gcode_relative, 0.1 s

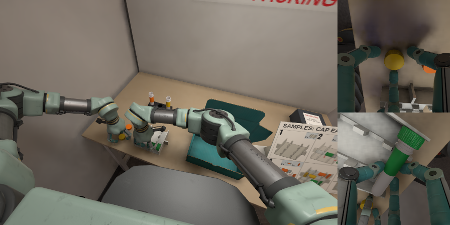R 391 188 40, 0 -2 -100, -99 17 0, 25, tips 0 -26 147, 16 10 145, -14 10 145. L 419 343 15, 0 0 -100, 89 46 0, 51, tips 0 34 146, 29 -16 146, -29 -16 146. Base. Camera 102 18 666, 63 12 -77, 19 -98 0

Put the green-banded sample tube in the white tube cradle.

T1 G91 G1 X0.0 Y0.0 Z0.0 A0.0 B0.0 C0.0 S10.7
T1 M100 (thumb) 0.0 -6.5 2.9
T1 M100 (index) -0.6 3.8 0.7
T1 M100 (middle) 0.0 4.5 1.1
T2 G91 G1 X0.0 Y0.0 Z0.0 A0.0 B0.0 C0.0 S43.4
T2 M100 (thumb) 0.0 -2.5 0.0
T2 M100 (index) -1.5 0.5 0.0
T2 M100 (middle) 2.0 1.0 0.0
